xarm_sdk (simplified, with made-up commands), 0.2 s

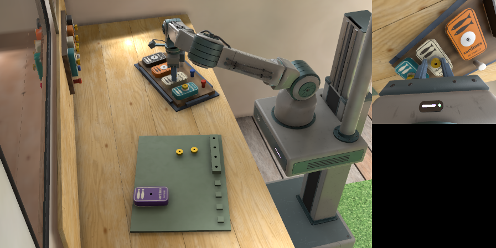R 450 -355 65, 1 1 -100, -27 -96 -1, 35. Base. Camera 769 1179 1174, -17 -73 -66, -97 24 -1
arm.set_servo_cartesian([450.3, -355.0, 64.9, -179.4, -0.3, -15.4])
arm.set_gripper_position(267)
base.move(0.0, 0.0, 0.0)

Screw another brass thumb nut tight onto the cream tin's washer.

arm.set_servo_cartesian([449.8, -354.9, 65.3, -179.3, -0.7, 13.4])
